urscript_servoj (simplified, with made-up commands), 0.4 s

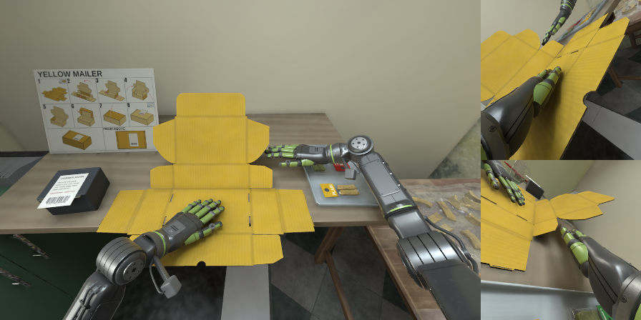R joints 46 31 -23 62 95 -74 -67, 592 -201 865, 14 40 -91, 34 84 42, 29, tips 56 104 74, 27 143 97, 5 153 102, -17 145 97, -39 121 88. L joints -2 23 -18 130 31 -63 -8, 396 91 816, 26 -20 -95, -73 61 -32, 30, tips 55 -104 74, 27 -144 96, 4 -154 101, -18 -144 98, -40 -123 85. Torso joints 378. Base. Head -3 41. Camera 104 -6 1355, 75 -4 -66, -5 -100 0
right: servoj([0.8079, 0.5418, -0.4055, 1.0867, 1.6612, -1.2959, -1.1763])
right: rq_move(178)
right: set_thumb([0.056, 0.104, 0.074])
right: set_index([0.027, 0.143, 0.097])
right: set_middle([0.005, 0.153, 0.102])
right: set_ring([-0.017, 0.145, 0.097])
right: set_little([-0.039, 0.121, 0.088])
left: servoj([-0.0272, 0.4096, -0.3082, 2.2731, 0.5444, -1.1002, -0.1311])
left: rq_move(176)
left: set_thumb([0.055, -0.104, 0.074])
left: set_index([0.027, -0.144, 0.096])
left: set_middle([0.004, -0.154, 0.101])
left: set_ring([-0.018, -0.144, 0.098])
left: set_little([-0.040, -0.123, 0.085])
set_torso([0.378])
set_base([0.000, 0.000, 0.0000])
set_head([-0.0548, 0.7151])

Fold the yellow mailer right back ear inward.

right: servoj([0.7728, 0.6014, -0.3715, 1.1364, 1.6660, -1.2911, -1.1351])
right: set_thumb([0.057, 0.104, 0.074])
right: set_ring([-0.017, 0.144, 0.098])
right: set_little([-0.040, 0.123, 0.085])
left: servoj([-0.0069, 0.4033, -0.3206, 2.2522, 0.5351, -1.1589, -0.1124])
left: rq_move(215)
left: set_thumb([0.056, -0.105, 0.074])
left: set_index([0.028, -0.140, 0.100])
left: set_middle([0.003, -0.142, 0.112])
left: set_ring([-0.018, -0.138, 0.104])
left: set_little([-0.041, -0.122, 0.085])
set_base([0.000, 0.000, -0.0002])
set_head([-0.0529, 0.7124])
